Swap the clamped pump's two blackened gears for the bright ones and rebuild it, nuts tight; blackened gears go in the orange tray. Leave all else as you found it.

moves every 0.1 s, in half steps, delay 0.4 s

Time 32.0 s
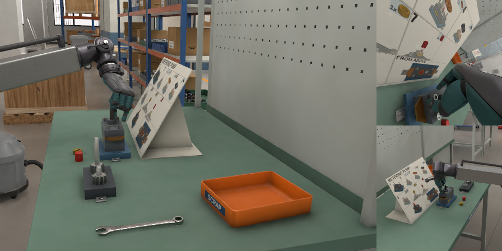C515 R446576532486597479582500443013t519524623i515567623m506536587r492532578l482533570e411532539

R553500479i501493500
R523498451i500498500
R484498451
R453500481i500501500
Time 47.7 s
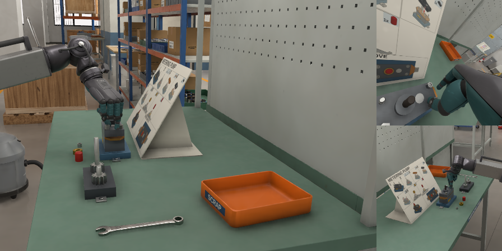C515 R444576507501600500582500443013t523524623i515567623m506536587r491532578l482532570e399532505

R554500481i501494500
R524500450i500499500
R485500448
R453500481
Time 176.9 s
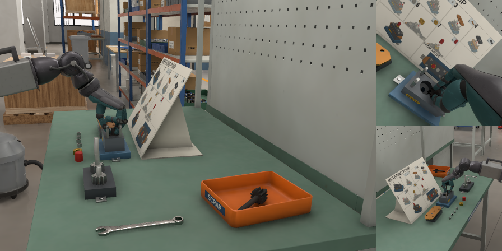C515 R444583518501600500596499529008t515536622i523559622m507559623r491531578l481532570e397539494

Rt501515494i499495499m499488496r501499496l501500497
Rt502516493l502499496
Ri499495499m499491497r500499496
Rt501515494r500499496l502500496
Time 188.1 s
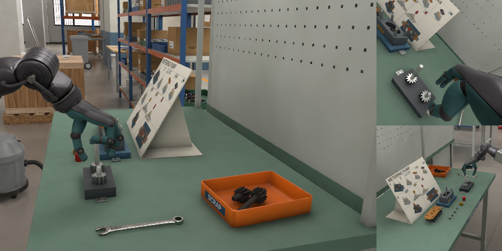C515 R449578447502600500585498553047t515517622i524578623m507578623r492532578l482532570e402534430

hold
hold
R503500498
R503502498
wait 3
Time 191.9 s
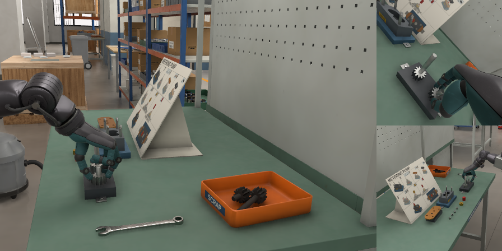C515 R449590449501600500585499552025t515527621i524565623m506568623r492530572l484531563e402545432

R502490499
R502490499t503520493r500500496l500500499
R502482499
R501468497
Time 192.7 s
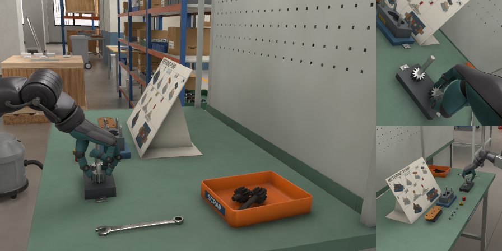C515 R449588449501600500585499552025t515527621i524565623m506568622r492528565l483531557e402543432

R508420533499500506500
R510440565499500506500
R512464593499498506500
R509486607500498507500
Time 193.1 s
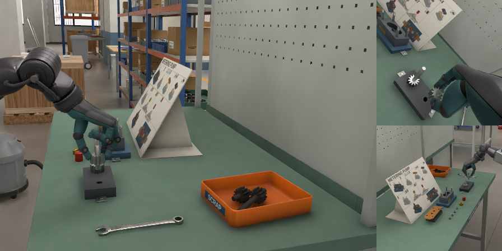C515 R449575450501600499585500552025t515527621i524564623m507568623r492529564l483531556e402532432

R505498609500500507500
R501500610500500507500
R495498611497500507500
R493498613497500507500
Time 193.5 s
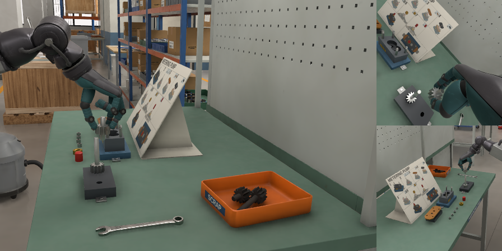C515 R450563460498600498585503552025t515527621i524564623m507568623r492529564l483531556e407520443

R488500611500500507500
R482502610502500506500
R479516603501500504500
R481538587501500504500
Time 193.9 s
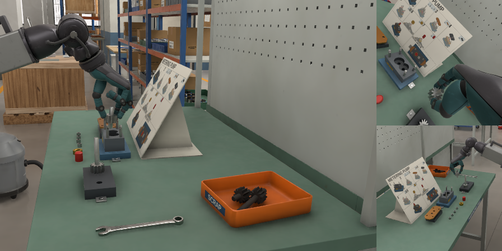C515 R450562486492600496585509553025t515527621i524564623m507568623r492529564l483531556e410519464

R487556559
R495562525501500502500
R501556504
R501542497
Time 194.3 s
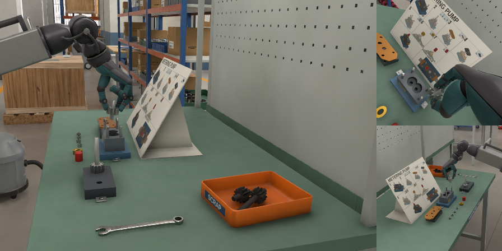C515 R446564510487599495584513552025t515527621i524565623m507568623r492529564l483531556e410519485

R501526497
R501510497
hold
hold
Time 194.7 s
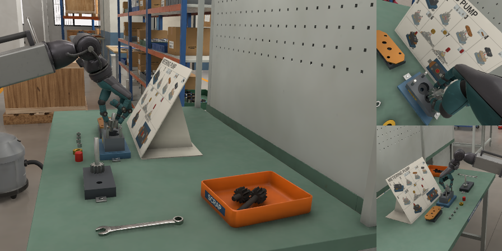C515 R445576519486599495584515552025t515527621i524565623m507568623r492529564l483531556e409529492

hold
hold
hold
R502504496
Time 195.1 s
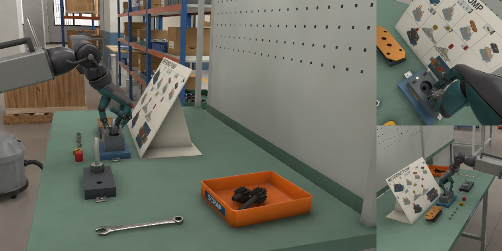C515 R444579519486599496584514552025t515527621i524565623m507568623r492529564l483531556e408532492

R502510496
R502510496
R502508499
R504504499
R509502499
R509500496501500497500
hold
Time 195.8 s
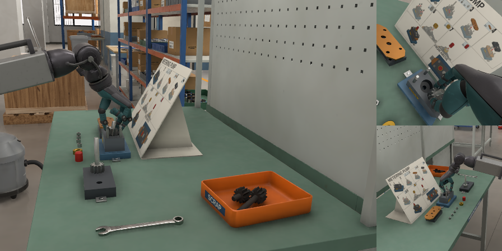C515 R445581518486599496584514552025t515527621i524565623m507568623r492529564l483531556e409533491

R502502499501500494500
R499502503503500491500
R501502497503500491500
R503502493503500491500
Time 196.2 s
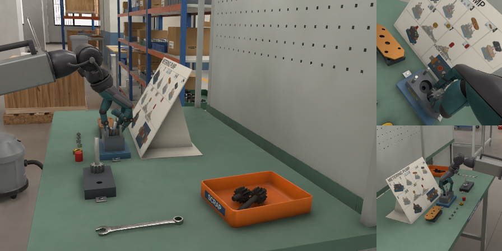C515 R445582518486599496584514552025t516526621i524564623m507567622r492529564l483531556e409534491

R501502497503500491500
R498502501503500491500
R499500498503500491500t501529489i497485496m499487496
R499500496503500491500
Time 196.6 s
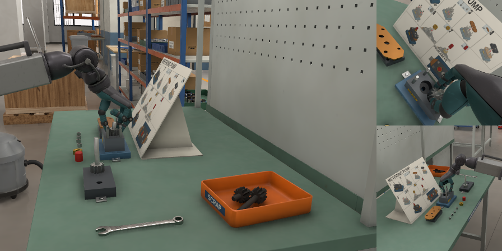C515 R445582518491600497585509553025t516526621i524564623m507567622r492529564l483531556e406535491

R498502497
R499504498
Rm499486494
R501500497
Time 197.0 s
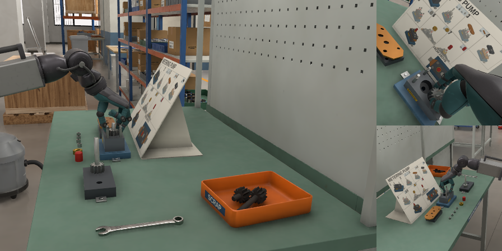C515 R445582518498600499585502553025t516526621i524564623m507567622r492529564l483531556e403537490

hold
R501500497
hold
Ri498483495
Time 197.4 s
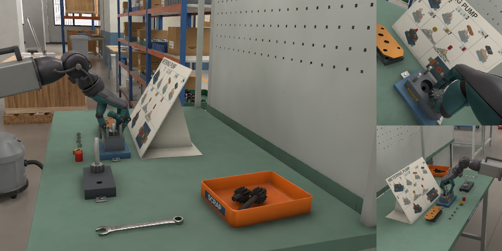C515 R445583518501600500585500553025t515527621i523565623m506568623r492529564l483531556e401538489

Rt502521492i498487496m501490496
Rt501507498i499496499m500497499
Rt501500500i499501500m500501500r500500501
Rt500499500r500500501
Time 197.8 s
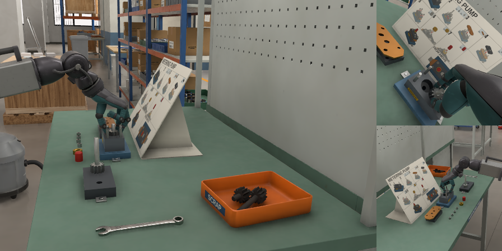C515 R444583518501600500585500553023t514528621i524565623m505566622r492529564l483531556e401538489

Ri499501500m500501500r500500499
Rt500500499m500501500r500500499
Rt500498500i499503500m500503500
Rt500495500i500508500m500507500r500500503l500500503
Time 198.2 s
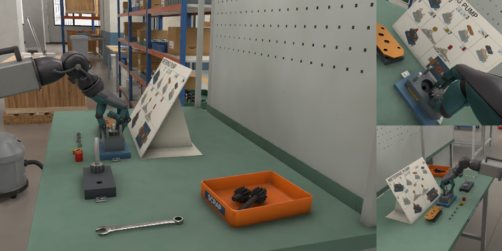C515 R444583518501600500585500553025t514527621i524566623m505567623r492529564l483531556e401538489

Rt500493501i500509500m501508500r499501506l500500505
Rt501495500i500506500m501505500l500501510
Rl500500506
Rm501500500r500501503
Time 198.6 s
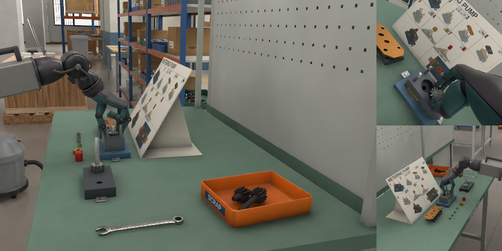C515 R444583518501600500585500553029t514525621i523568623m505569623r492529565l483531557e401538489

Rr500501503l500500505
Rr500501503
Rr500501503
Rt500500501r500500502l500501502
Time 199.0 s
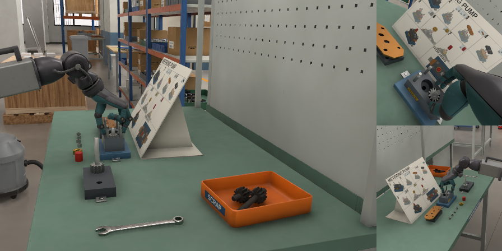C515 R444583518501600500585500553043t515519622i523576623m505576623r492530572l482531564e401538489

Rr500500502l500501502
R502496499t500499500i500502500m500502500
R501472497l500501502
R501444494
R505426475t500499500
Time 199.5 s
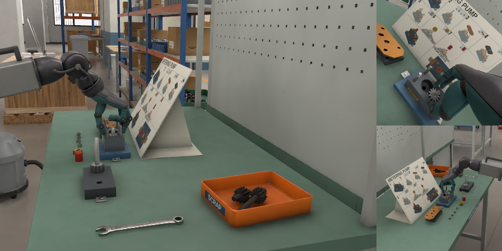C515 R444583518501600500585500553043t515518622i523576623m506576623r492531577l482531569e401538489

R509428453
R511452426
R510478407
R509494398
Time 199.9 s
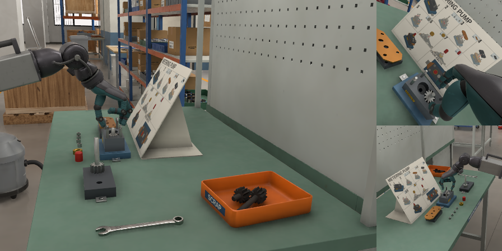C515 R444575517501600500585500553046t515518622i523578623m506578623r492531578l482532570e401533489

R506498397
R502500398
R500500399
R496500400
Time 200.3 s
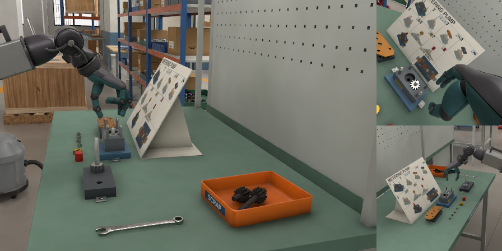C515 R446566501501600500585499553047t515517622i523578623m506578623r492531578l482532570e402524477

R492502405
R491502422
R493504440
R497504466
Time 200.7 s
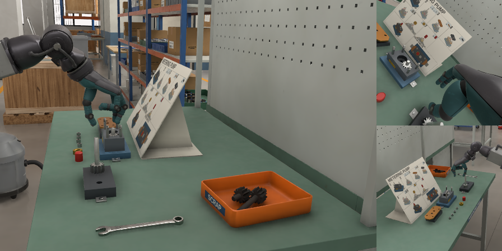C515 R446566482501600500585499553047t515517622i523578623m506578623r492531578l482532570e401525459

R500502486
hold
hold
hold
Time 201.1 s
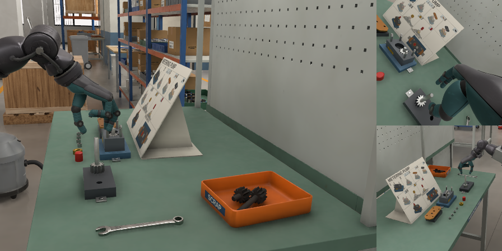C515 R444567465501600500585499553047t515517622i523578623m506578623r492531578l482532570e399525445

R501508502499500498500
R502518506
R499528510
R499536510
R502550506
